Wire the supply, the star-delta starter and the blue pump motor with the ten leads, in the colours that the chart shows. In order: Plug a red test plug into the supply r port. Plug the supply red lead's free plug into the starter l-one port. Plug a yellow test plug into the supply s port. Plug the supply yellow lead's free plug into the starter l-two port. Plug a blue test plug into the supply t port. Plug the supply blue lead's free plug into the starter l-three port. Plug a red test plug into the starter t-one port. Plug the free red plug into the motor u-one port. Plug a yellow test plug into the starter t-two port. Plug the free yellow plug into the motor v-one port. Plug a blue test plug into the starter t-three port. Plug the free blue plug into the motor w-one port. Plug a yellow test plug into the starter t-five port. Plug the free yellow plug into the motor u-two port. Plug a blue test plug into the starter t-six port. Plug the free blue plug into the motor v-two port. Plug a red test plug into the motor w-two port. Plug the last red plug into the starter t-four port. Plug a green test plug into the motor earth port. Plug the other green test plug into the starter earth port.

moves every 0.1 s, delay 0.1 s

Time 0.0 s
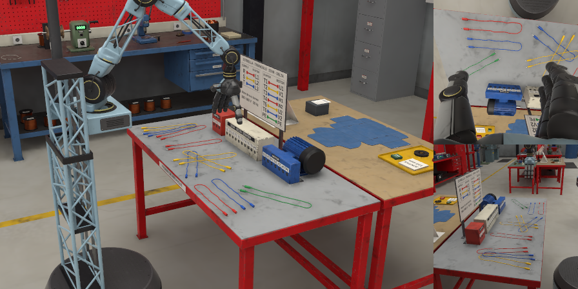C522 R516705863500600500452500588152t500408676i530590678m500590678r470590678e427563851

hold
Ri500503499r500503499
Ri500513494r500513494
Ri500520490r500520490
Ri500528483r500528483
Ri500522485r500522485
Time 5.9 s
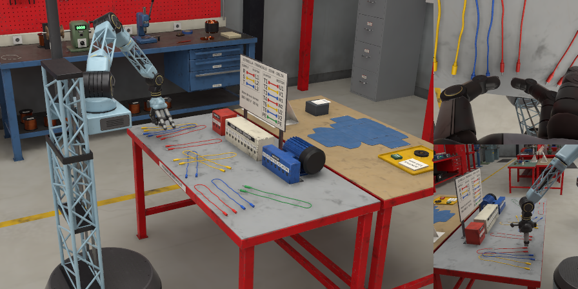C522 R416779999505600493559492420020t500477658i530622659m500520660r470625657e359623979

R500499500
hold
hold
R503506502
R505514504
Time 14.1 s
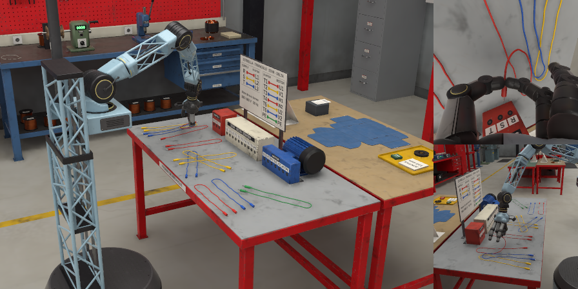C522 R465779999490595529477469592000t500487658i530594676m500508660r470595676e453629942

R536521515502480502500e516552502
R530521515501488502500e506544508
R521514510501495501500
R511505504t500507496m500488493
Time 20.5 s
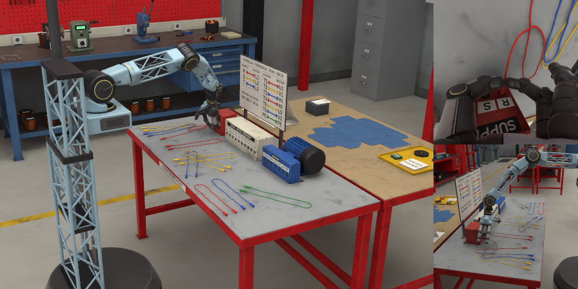C522 R491787999489593534447466577000t500485659i530594676m500509660r470595676e462655941

Rt500492500i500509496m500508500r500509496
Rt500489500i500517491m500510500r500517491
Rt500494499i500517490m500509500r500517490
Rt500498499i500516489r500516489
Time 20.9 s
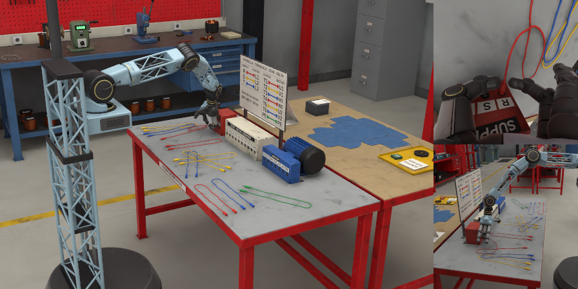C522 R491787999489593534447466577017t500477659i530606671m500517660r470606671e462655941

Rt500501499i500514489r500514489
R500499499i500511492r500511492
R500492497i500507495r500507494
R500483493500502499500i500503497
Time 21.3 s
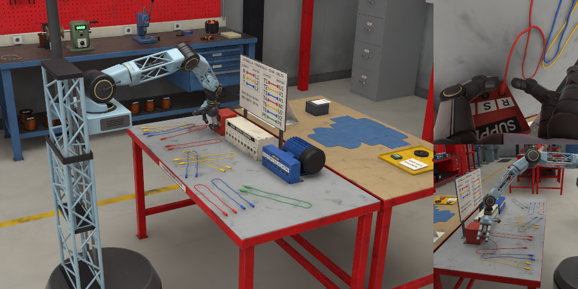C522 R491786999489593534447466577021t500477657i530623659m500521660r470623658e462655941

R492479489499511499500i500501499
R483480486498521500500i500501499r500503497
R476487487497527500500i500504496r500503497
R476493489496529500500r500503497
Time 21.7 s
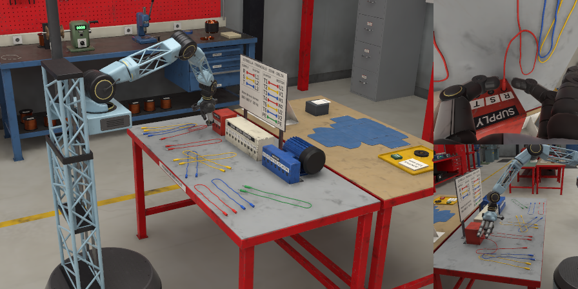C522 R486779999497594534464467587021t500477657i530622659m500521660r470620661e458641941

R476498491496530500500i500503497
R476499491496530501500i500502498r500503497
R475499491496530501500r500503497
R476499491496530501500i500504496
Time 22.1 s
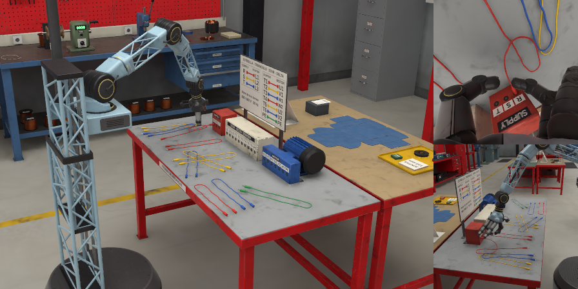C522 R476778999509596528507472596021t500477657i530622660m500521660r470617664e439625953

R475498492496531501500
R474499492496533502500i500503497
R472499491496535503500r500506495
R470500490496538503500
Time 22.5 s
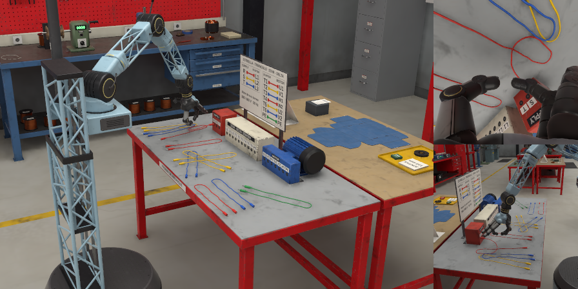C522 R466777999517597517552477582021t500477657i530621660m500521660r470616665e417620965

R469500489497540504500
R468500489497541504500i500503497r500505496
R468500488498541504500r500505496
R468500488499540504500r500505496
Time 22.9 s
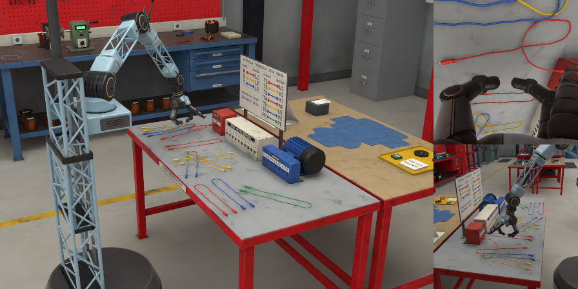C522 R453777999517599503591483539021t500477657i530620661m500521660r470620662e396619974

R468500488500540505500i500503497r500504496
R469501488501540505500
R470503488501540504500i500503497
R470504488502540504500i500507494
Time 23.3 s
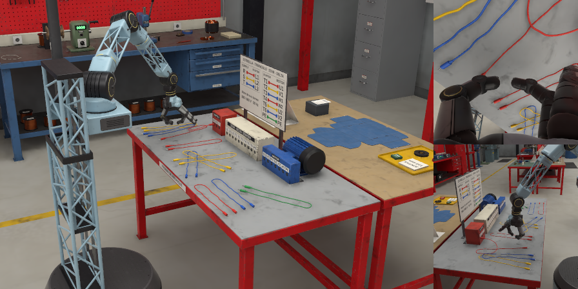C522 R440777999510599497597490479021t500477657i530618663m500521660r470624658e382619976

R472505488503539504500i500507494
R475506489503536503500i500508493
R480506491502528502500i500503497
R486505494502519501500
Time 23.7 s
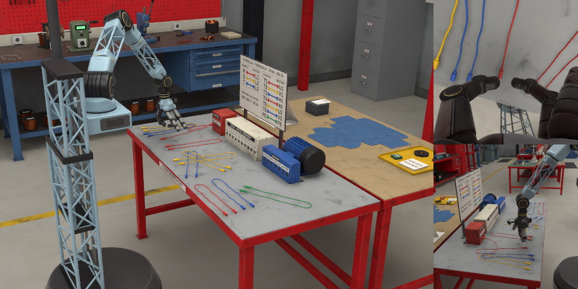C522 R428779999503600497571496430021t500477657i530625657m500521660r470624657e373619977

R493502497501510501500
hold
hold
R501507500
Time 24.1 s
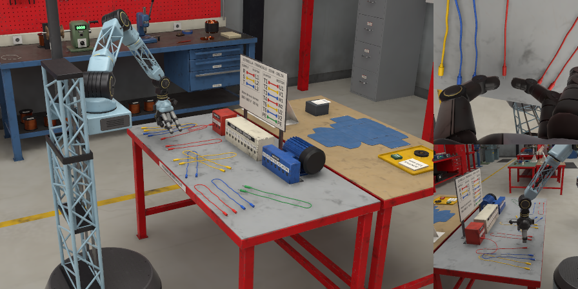C522 R425780999502600498561497421021t500477657i530625657m500521660r470624657e371618977

R503514501
R504524502500499500500
R505530503
R504531502
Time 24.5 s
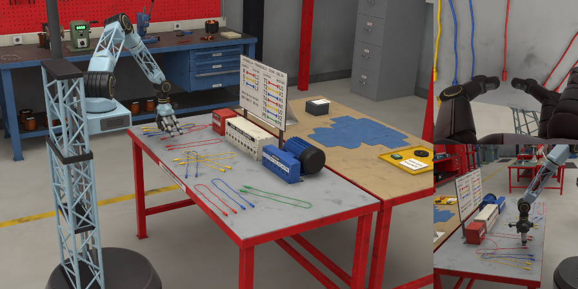C522 R426788999502600497562497422021t500477657i530625657m500521660r470624657e373623979

R502525501501499500500
R501517500
R500510500
hold
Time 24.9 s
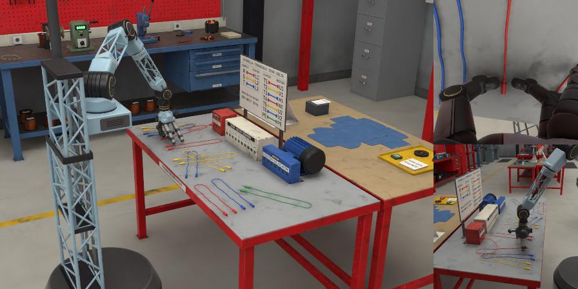C522 R427798999502600498563497422021t500477657i530625657m500521660r470624657e376632982

R499501500
hold
hold
hold
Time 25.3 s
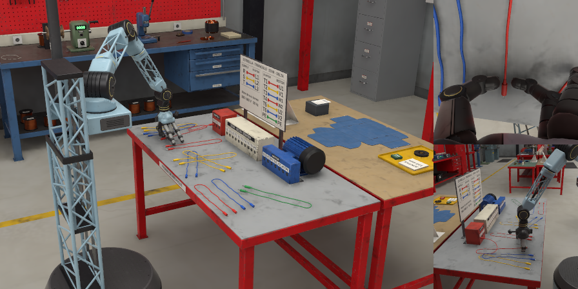C522 R427798999502600498563498422021t500477657i530625657m500521660r470624657e377632982

Rt500501501m500499500
Rt500505500m500495500
hold
Rt500504500m500495500
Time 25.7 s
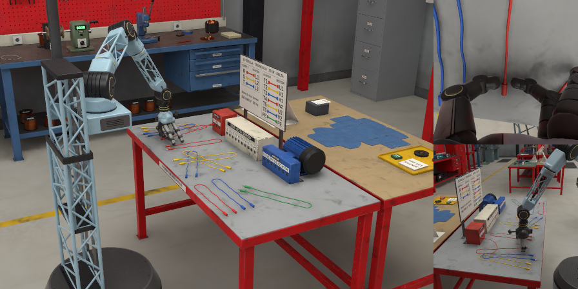C522 R427798999502600498563498422016t500479658i530625657m500518660r470624657e377632982

Rt500503500m500495500
Rt500503500m500495500
Rt500503500m500495500
Rt500504500m500495500
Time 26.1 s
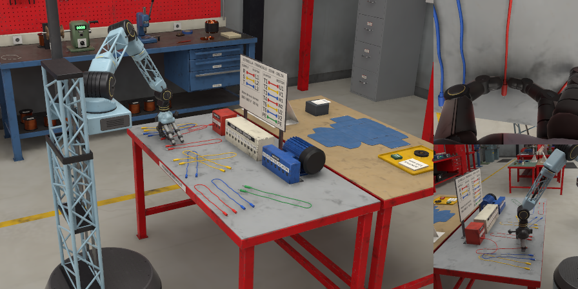C522 R427798999502600498563498422006t500483658i530625657m500512660r470624657e377632982

Rt500504500m500495500
Rt500501500m500497499
Rt500504498i500495504m500492496r500495504
Rt500507496i500493506m500487492r500493506
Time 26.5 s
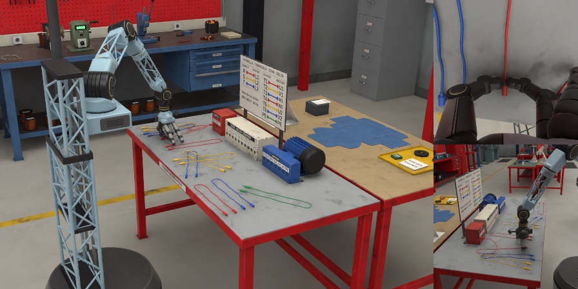C522 R427798999502600498563498422001t500485658i530625657m500510661r470624657e377632982

Rt500505497i500493506m500492495r500492506
R500496500t500503499i500492506m500496498r500492506
R500490500i500492506m500496498r500493505
R500482500i500492505m500495497r500494505
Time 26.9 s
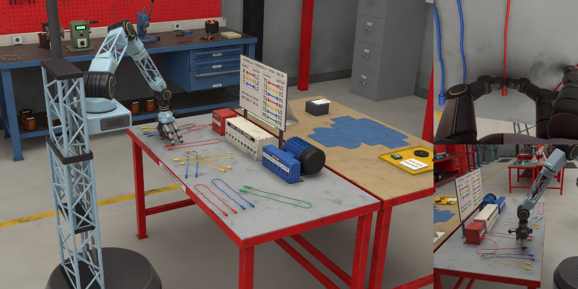C522 R427797999502600498563497422000t500485658i530615664m500508660r470616663e376632982

R501476500t500504498i500492505m500494497r500493505
R501477500i500492505r500492505
R501484499i500492505r500492505e491491497
R500492499t500504498i500492505m500494497r500492505e492496499
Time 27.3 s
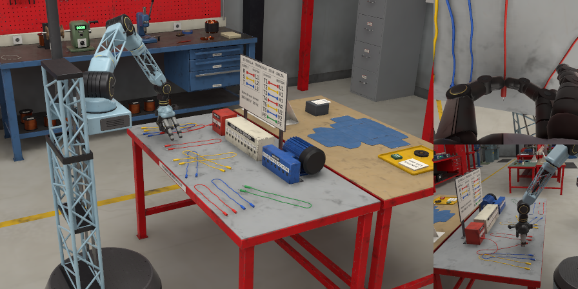C522 R427788999502600499563498422000t500486658i530606670m500508660r470608669e375625980

Ri500492504r500492505e497499500
Rr500492504
hold
R501499500i500497501r500496502
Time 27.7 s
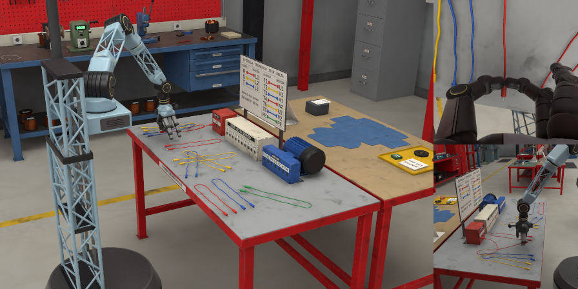C522 R427787999502600498563498422000t500486658i530597675m500508660r470598675e373624980

R504497499499495499500
R508494497499488499500
R514491495499478498500r500498500
R520488493498469497500t500505497m500492495r500499500
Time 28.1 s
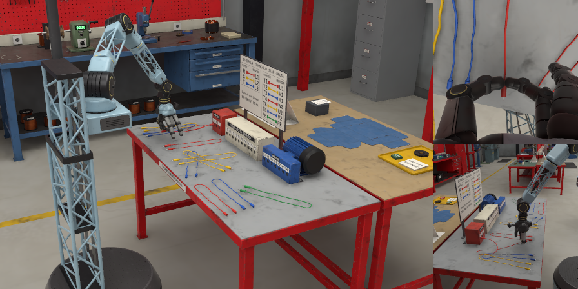C522 R429785999503600498572496431000t500486658i530595676m500508660r470596676e374624979

R525488491498463496500t500506497m500491495
R527490490498461496500m500490494
R530492489499460496500t500507496m500488493
R530495488500460496500t500508495m500487492
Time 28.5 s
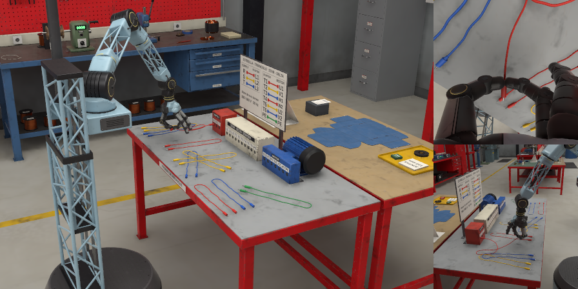C522 R440781999510599499597490479000t500486658i530595676m500508660r470595676e383617975

R530496488501460496500
R531497487501460496500
R529498488502462496500
R527499489503466497500
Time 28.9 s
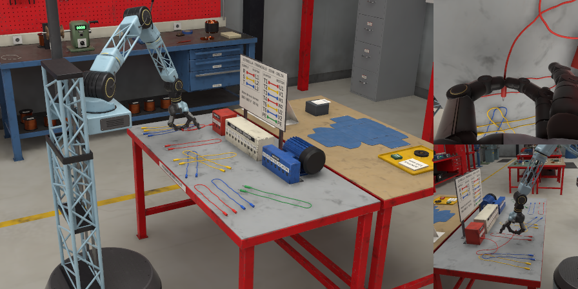C522 R454779999515599508591483538000t500486658i530595676m500508660r470595676e401611968

R525498490503468498500
R524498491503470499500
R523499491503471499500e548499468
R524499491503472499500e546502467
